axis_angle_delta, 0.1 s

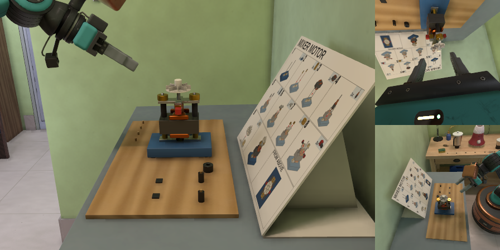R 608 281 234, 77 21 -59, -27 96 0, 60. Camera 691 -532 379, 5 94 -34, 100 -6 -3

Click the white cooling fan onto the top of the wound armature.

position: -0.3 -0.1 0.0; rotation: -0.34 0.94 0.10 0.2
